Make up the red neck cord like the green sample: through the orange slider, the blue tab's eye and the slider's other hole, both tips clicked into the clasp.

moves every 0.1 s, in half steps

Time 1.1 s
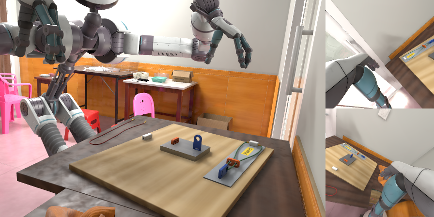C514 R431510399500600500581500441119t521486652i530630654m506630655e311512431 L562514501500600500419500558119t522514652i530370654m506370654e558504622

hold
Li499500500m500502500
Li497500500m500524498
Li495500500m500553482
Li494500499m502565454
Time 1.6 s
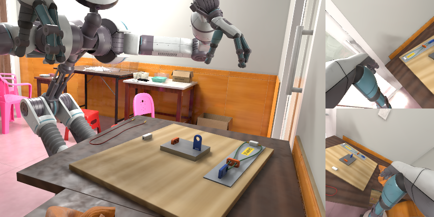C514 R431510399500600500581500441119t521486652i530630654m506630655e311512431 L562514501500600500419500558108t522514652i527370653m506400650e558504622

Li495500499m503546449
Li497498499m502519465
hold
Lm500502492
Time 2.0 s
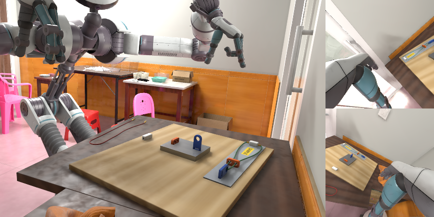C514 R431510399500600500581500441119t521486652i530630654m506630655e311512431 L562514501500600500419500558085t522514652i522372653m508445599e558504622

Lm500501494
Ri499500500m500498500
Ri497500500m500476498
Ri494500500m501446482
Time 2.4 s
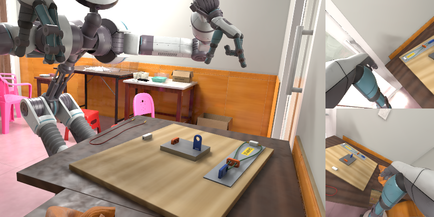C514 R431510399500600500581500441119t521486652i529630654m506622654e311512431 L562514501500600500419500558085t522514652i522370653m508446593e558504622

Ri493500499m502435454
Rm502454449
Rm502481465
hold
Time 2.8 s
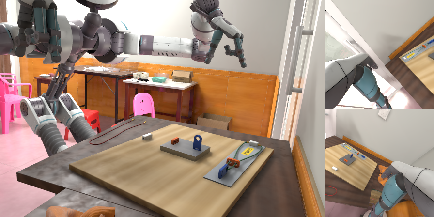C514 R431510399500600500581500441084t521486652i522626654m508555601e311512431 L562514501500600500419500558085t522514652i522370653m508446593e558504622

Rm500498492
Ri499499500m500500494
Rt500503501i499496501m500500496 Lt500497501i500504501
Rt500507501i500494500 Lt500493502i500507502
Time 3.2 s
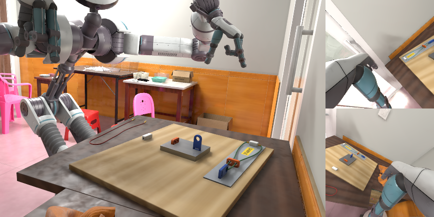C514 R431510399500600500581500441080t521487652i521621655m508554593e311512431 L562514501500600500419500558084t522513652i522372653m508446593e558504622

Rt500510501i500493499 Lt500490501i500509501
Rt500510500i500492499 Lt500489501i500510501
Rt500510500i500492499 Lt500490500i500510500
Rt500510500i500491500 Lt499490500i499510500
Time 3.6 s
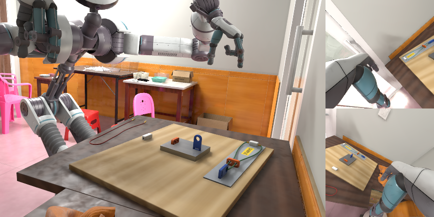C514 R431510399500600500581500441062t522500653i521611654m508554593e311512431 L562514501500600500419500558064t522500654i522385655m508446593e558504622

Rt500511500i500490495 Lt499491500i499510500
Rt500509499i501490490 Lt500491499i500510496
Rt500510493i502491485 Lt500492495i501510490
Rt502511485i503491486 Lt501491489i502509485
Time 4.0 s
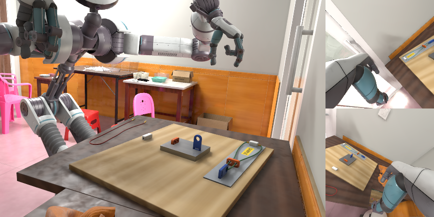C514 R431510399500600500581500441041t522513651i523596644m508554593e311512431 L562514501500600500419500558044t521488652i522400650m508446593e558504622

Rt502510482i502491491 Lt502491485i503508485
Rt502507487i502491496 Lt502494488i502509491
Rt500507494i501490499 Lt501493490i501504496
Rt500508498i501495500 Li501503499
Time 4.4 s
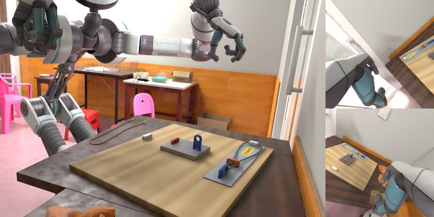C514 R431510399500600500581500441023t524525633i525584635m508554593e311512431 L562514501500600500419500558029t524477636i525411635m508446593e558504622

Rt500509500i501496501 Li500503500
Ri500496500 Lt500498499
Rt500507500i500496500
Rt500500499i500497499m500500499 Lt500498500
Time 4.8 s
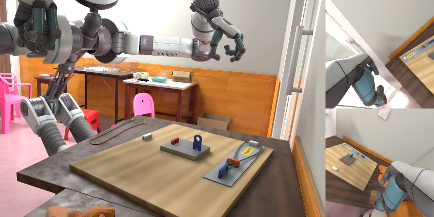C514 R431510399500600500581500441011t524535633i526579635m508554593e311512431 L562514501500600500419500558023t524473633i525413635m508446593e558504622

Rt501507496i502489495m500500497 Lt501497500i501503499m500500499
Rt500499500i500500501m500500501 Lt501499500i500500499m500499500
Rt500502501 Lt500499500i500499500m500500501
Rt500503500i500499500m500501500 Lt500499500m500500501
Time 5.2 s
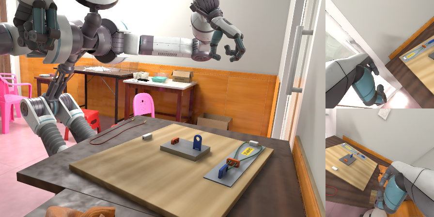C514 R431510399500600500581500441006t524538632i527575634m508554592e311512431 L562514501500600500419500558021t524471633i525414635m508445592e558504622

Rt500501501i500502500m500501500
hold
Rm500500501
hold
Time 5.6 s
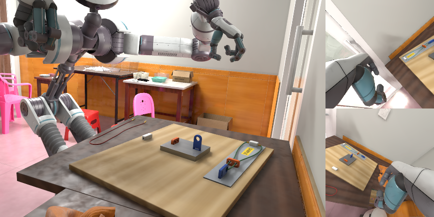C514 R431510399500600500581500441008t524538633i527578635m508555593e311512431 L562514501500600500419500558020t524470633i525413635m508446593e558504622

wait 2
B499496497
B497488493
B496480488
B494473484
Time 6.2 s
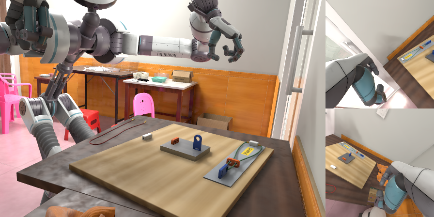C514 R425509396500600500580500440008t524538633i527578635m508555593e306512429 L558514496500600500420500560020t524470633i525413635m508446593e555504617

B493469481
B492466479
B492465479
B492467479
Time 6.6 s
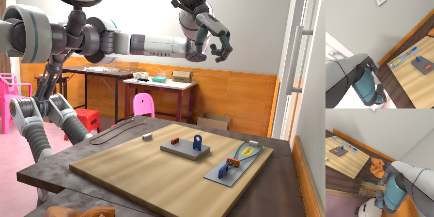C514 R403510384500600500576500435008t524538633i527578635m508555593e286512425 L542514477500600500423500564020t524470633i525413635m508446593e546504598

B493470482
B494476485
B496482489
B498490493
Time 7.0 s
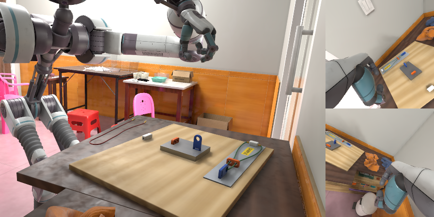C514 R385510377501600500573500432008t524538633i527578635m508555593e271513423 L528513463500600500426500568020t524470633i525413635m508446593e538504584

hold
hold
hold
hold
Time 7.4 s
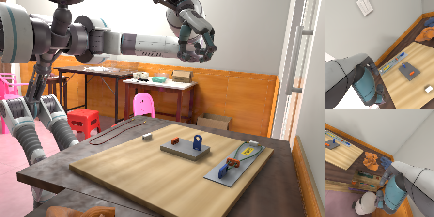C514 R384510376500600500573500432008t524538633i527578635m508555593e270512423 L528514462500600500427500568020t524470633i525413635m508446593e538504582

hold
hold
hold
hold
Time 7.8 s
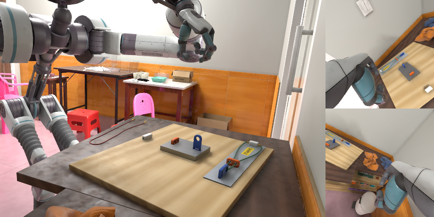C514 R384510376500600500573500432008t524538633i527578635m508555593e269512423 L527514462500600500427500568020t524470633i525413635m508446593e538504582

R515502515500498500500 L509516485504500496500
R532506532500494500500 L519534465509498493500
R556512552500490500500 L528558444513496491500
R571514567500486500500 L537570433517496487500
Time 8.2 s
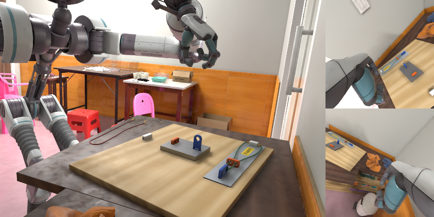C514 R390511382500600500575500434008t524538633i527578635m508555593e270507422 L531520456504600505426499567020t524470633i525413635m508446593e537505576

R581514578500484500500 L539578427519496485500e487508427
R580514582500484498500 L539580427517496483500e484506423
R580516582500486498500 L537582431517496483500e481508426
R582514582500486498500 L535590436517496485500
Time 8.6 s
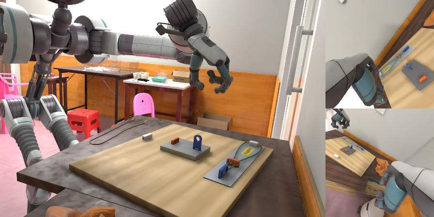C514 R406514398499600499582500443008t524538633i527578635m508555593e273488420 L539536442513597519424497565020t524470633i525413635m508446593e534507560

R584516580502484498500 L525596456
R584516580502484498500e557394490 L514602477502500494500
R584514582502484498500 L507586492
R584514584500484498500 L502562498
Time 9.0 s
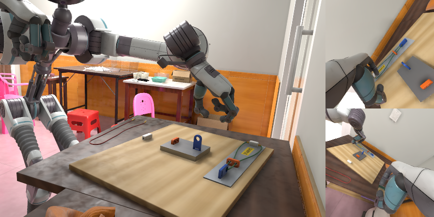C514 R421517412499600500587501450008t524538633i527578635m508555593e285463418 L543553436517595524423497564020t524470633i525413635m508446593e531515554

R582514582500484496500 L500534502498500500500
R582514580500484496500
R582514580502484498500
R584516580502484498500e609432496
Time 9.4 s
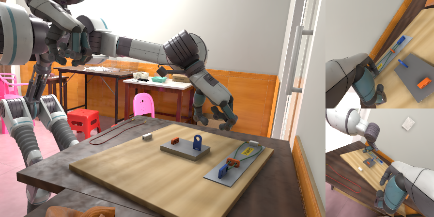C514 R440520431499600499592501462008t524538633i527578635m508555593e304444418 L543559436517596524423498564020t524470633i525413635m508446593e531517554

R584520580500484498500e611444496
R579530574500484498500
R558558554
R534582531502494498500
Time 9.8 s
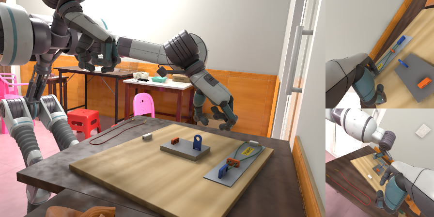C514 R454525445499600499596501471008t524538633i527578635m508555593e326434417 L543559436517596524423498564020t524470633i525413635m508446593e531517554

R513584513
R504564502
R500536500
L500500500
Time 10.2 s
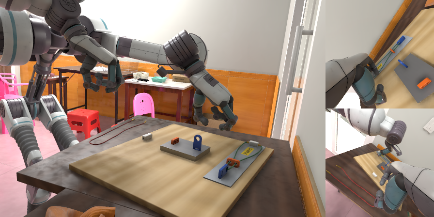C514 R457541448499600500596501472008t524538633i527578635m508555593e334438414 L543559436517596524423498564020t524470633i525413635m508446593e531518554

hold
hold
hold
hold
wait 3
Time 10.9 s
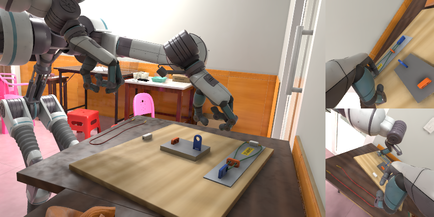C514 R457541448500600500596500472008t524538633i527578635m508555593e334438413 L543559436517596524423498564020t524470633i525413635m508446593e531518554

Le504478504
Le506452502
L500498500e506436500
Le504434500
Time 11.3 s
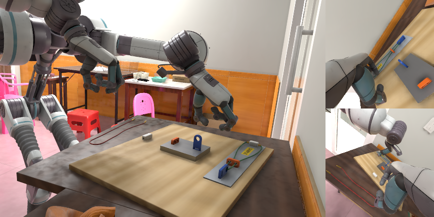C514 R457541448500600500596500472008t524538633i527578635m508555593e334438413 L543559436517596524423498564020t524470633i525413635m508446593e532510555

L498500500e502434498
Le500432498
Le498430500
Le494430496
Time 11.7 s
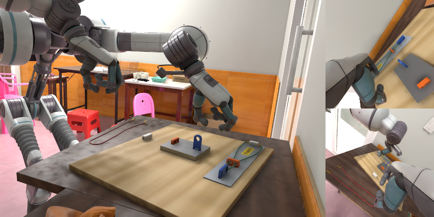C514 R457541448500600500596500472008t524538633i527578635m508555593e334438413 L543559436517596524423498564020t524470633i525413635m508446593e532496555

Re498506496 L498500500e492434493
Le490436493
Le488436493
hold
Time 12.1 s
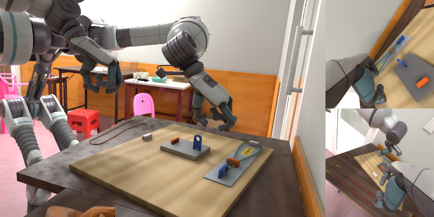C514 R457541448500600500596500472008t524538633i527578635m508555593e334439413 L543559436517596523423499564020t524470633i525413635m508446593e530483553

hold
hold
hold
hold
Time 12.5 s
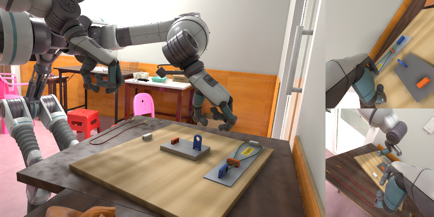C514 R457541448500600500596500472008t524538633i527578635m508555593e334439413 L543559436517596523423498564020t524470633i525413635m508446593e530481553

L500500500
L498502496
L487506481e492498477
L477512462e485502459
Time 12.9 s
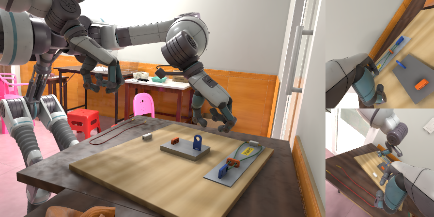C514 R457541448500600500596500472008t524538633i527578635m508555593e334439413 L541560434517596523423498564020t524470633i525413635m508446593e529481552

L468516450e480506446
L464520445e478512444
L466518447e476510444
L471514456
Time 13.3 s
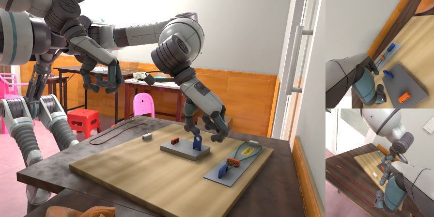C514 R457541448500600500596500472008t524538633i527578635m508555593e334439413 L535563423517596524423498564020t524470633i525413635m508446593e525483540

L478512466500500500500
L482512475
L486510477
L485508481
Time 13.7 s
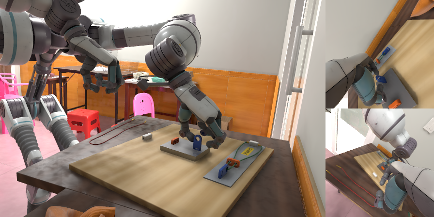C514 R457541448500600500596500472008t524538633i527578635m508555593e334439413 L531566418517596524423498564020t524470633i525413635m508446593e522485534

L491504489
hold
L500500500
hold
hold
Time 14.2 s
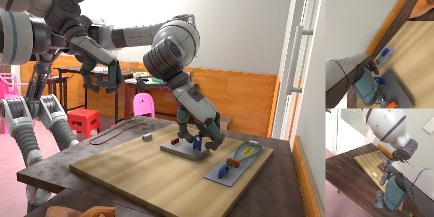C514 R457541448500600500596500472008t524538633i527578635m508555593e334439413 L530566417517596524423498564020t524470633i525413635m508446593e521486532

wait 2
Lt500498500i500502500
L498498502t500495500i501505500
hold
Li501505500
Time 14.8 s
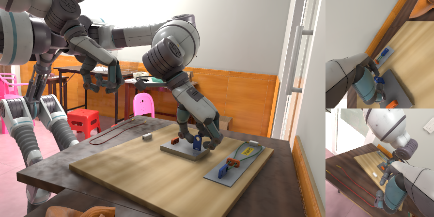C514 R457541448500600500596500472008t524538633i527578635m508555593e334439413 L530566417517596523423498564014t524466633i526418635m508446593e521486533

Li500505500
Lt500499500i500505500
Lt500498500i500505500
Lt500497500i501505500
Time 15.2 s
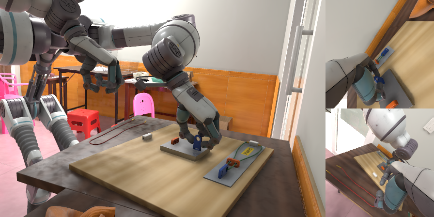C514 R457541448500600500596500472008t524538633i527578635m508555593e334439413 L530566417517596524423498564009t524464633i526424635m508446593e521486533

Lt500501500i501505500
Lt500500499i500501499m500500499
Lt500497498i500502498m500500497
R500500498 L500498500t500494498i500503498m500501496
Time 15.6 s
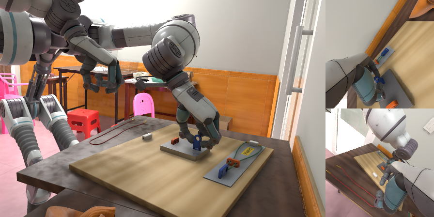C514 R457541448500600500596500472008t524538633i527578635m508555593e334439413 L530566417517596524423498564008t524464633i527425635m508446592e521486533

R495498492 L500488500m500500496
R489498483 L502476500t501494499i501505498m500500496
R486496477 L502470502m500500496
R484498475 L506470506496502504500i501506498m500500496e507482517
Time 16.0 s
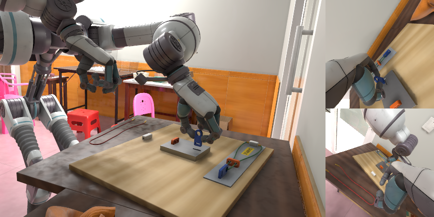C514 R455540444500600500596500472008t524538633i527578635m508555593e330440413 L530561417517596523423498564007t524463633i527425635m508446586e521484533

R486498477 L511480513487502515500m500500496
R486498477 L520488522476504526500
R487498479 L528498532465504536500m501500496
R488496477 L535498539459504541500e557548630
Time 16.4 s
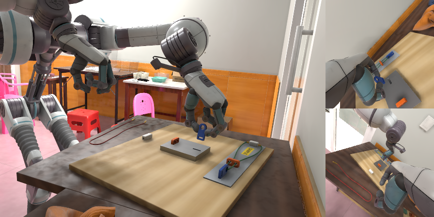C514 R452540439500600500596500472008t524538633i527578635m508555593e324442412 L533559421499600505425496566007t524463633i527426635m509446581e528486547

R488496477 L535502541457506543500e549554630
R486496477 L533504539457506545500m500499498e539564629
R486496477 L533504539455506545500e529572622
R486498477 L535506539455506545500e520576614
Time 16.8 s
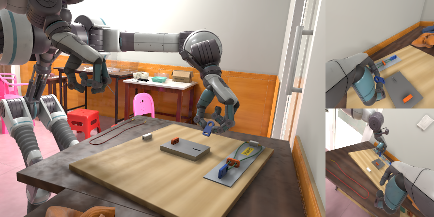C514 R449539434500600500596500472008t524538633i527578635m508555593e319444413 L539559428470593477430495571007t524463633i527426635m509445579e536498572

R486498477 L535508539455506545500e511582603
R486496477 L533508537457506545500e503586590
R486498477 L533510537457506545500e496594578
R486498477 L532508534457504543500
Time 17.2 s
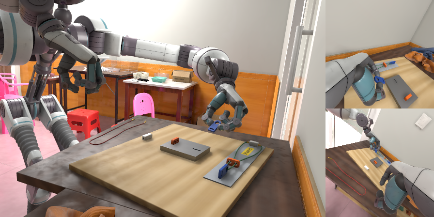C514 R446538430500600500596500472008t524538633i527578635m508555593e314447413 L544560434444570455434496575007t524463633i527426635m509445579e537514590

L532508532457504541500
R496500494 L530510530459504539500
L526510526468504532500
L519508517476502524500
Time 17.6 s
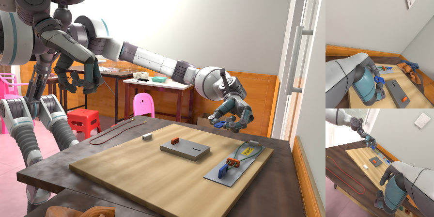C514 R445538428500600500596500472008t524538633i527578635m508555593e311448413 L549560439430543443436500577007t524463633i527426635m509445579e533536598

L507502509
hold
L498498500498500502500
hold
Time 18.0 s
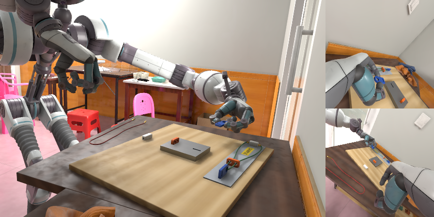C514 R445538428500600500596500472008t524538633i527578635m508555593e312448413 L549560440429538441436500577007t524463633i527426635m509445579e531541599

hold
hold
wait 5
R498498498
R496498494500502498500
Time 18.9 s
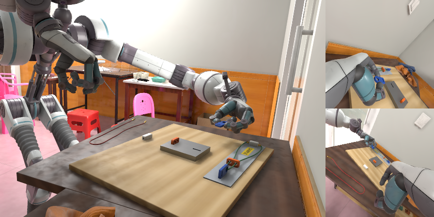C514 R445538428500600500596500472008t524538633i527578635m508555593e312448413 L549560440428537441436500577007t524463633i527426635m509445579e531542599

R495498492500504498500
R491498489500504498500
R489496487500504500500e486500505
R487494483500506498500e483498509
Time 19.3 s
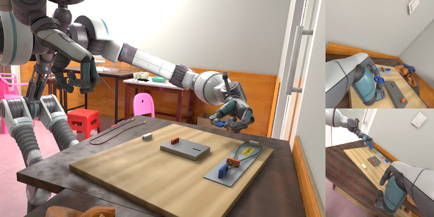C514 R443538426501600500595499470008t524538633i527578635m508555593e309449413 L549560440428537441436500577007t524463633i527426635m509445579e531542599

R487494481500508498500e481496509
R485494481502508498500
R484494479502508498500
R482496477500508498500e471510506
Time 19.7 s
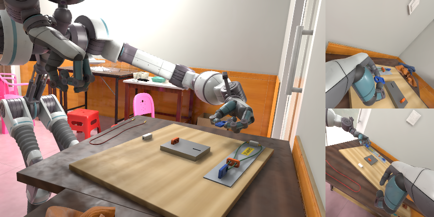C514 R441536422502600501593498464008t524538633i527578635m508555593e304450414 L550560440428537441436500577007t524463633i527426635m509445579e531542599

R480496474500510498500e471508508
R478494474502510496500e469506512 L500500500
R476494474502512496500e465514509
R474494472502512496500e465512511
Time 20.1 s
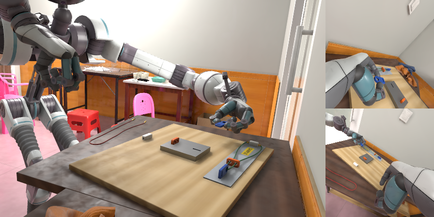C514 R436535417505600502591496458008t524538633i527578635m508555593e297453416 L550560440428537441436500577007t524463633i527426635m509445579e531542599

R474496472502512496500e463518509
R474496472502512496500e463520509
R474498474504512494500e465526509
R474498474504512494500e463524511
